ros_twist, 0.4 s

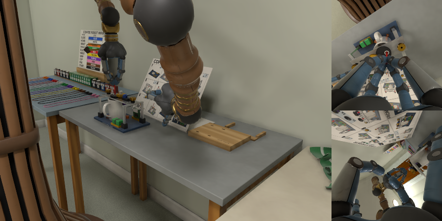R 463 -216 182, 46 89 -1, -89 46 0, 23, tips 0 -21 162, 140 0 163, 0 22 163, -145 0 158. L 401 56 193, 0 -2 -100, -31 95 -2, 1, tips 0 9 180, 10 -1 180, 0 -11 180, -11 0 179. Base. Camera -281 -1000 452, 66 68 -31, 72 -69 1

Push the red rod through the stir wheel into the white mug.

right_twist: {linear: {x: 0.000, y: 0.000, z: 0.000}, angular: {x: 0.00, y: 0.00, z: 0.00}}
right_gripper: {position: 0.023}
right_thumb: {thumb_x: 0.000, thumb_y: 0.000, thumb_z: 0.000}
right_index: {index_x: 0.000, index_y: 0.000, index_z: 0.000}
right_middle: {middle_x: 0.000, middle_y: 0.000, middle_z: 0.000}
right_ring: {ring_x: 0.000, ring_y: 0.000, ring_z: 0.000}
left_twist: {linear: {x: 0.001, y: 0.002, z: -0.084}, angular: {x: 0.00, y: 0.00, z: 0.00}}
left_gripper: {position: 0.000}
left_thumb: {thumb_x: 0.000, thumb_y: 0.000, thumb_z: 0.000}
left_index: {index_x: 0.000, index_y: 0.000, index_z: 0.000}
left_middle: {middle_x: 0.000, middle_y: 0.000, middle_z: 0.000}
left_ring: {ring_x: 0.000, ring_y: 0.000, ring_z: 0.000}
cmd_vel: {linear: {x: 0.000, y: 0.000}, angular: {z: 0.000}}
